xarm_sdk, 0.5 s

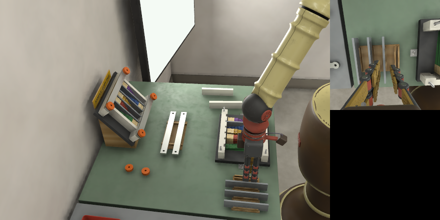R 398 306 87, 0 0 -100, 1 -100 0, 24. Base. Camera 451 1081 1022, 20 -73 -65, -98 -19 -8
arm.set_servo_cartesian([397.9, 306.3, 87.0, -179.9, 0.1, 0.5])
arm.set_gripper_position(155)
base.move(0.0, 0.0, 0.0)

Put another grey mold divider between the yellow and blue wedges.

arm.set_servo_cartesian([400.1, 310.1, 51.1, -179.9, -0.1, 0.2])
arm.set_gripper_position(97)
base.move(0.1, 0.0, 0.0)
